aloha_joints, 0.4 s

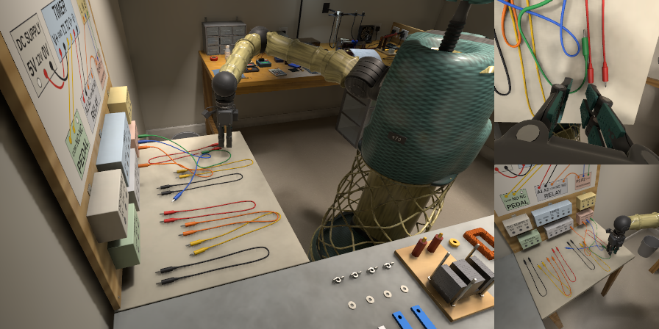R joints 145 83 33 121 -86 -86 77, 559 -495 58, 1 -1 -100, -67 -74 0, 27. Torso joints 575. Base. Camera 1171 255 676, -56 -57 -61, -73 69 3
[2.534, 1.447, 0.582, 2.108, -1.508, -1.493, 1.336, 0.24, 0.575, 0.000, 0.000, 0.000]

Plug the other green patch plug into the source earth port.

[2.519, 1.430, 0.552, 2.122, -1.525, -1.445, 1.897, 0.20, 0.575, 0.000, 0.000, 0.000]
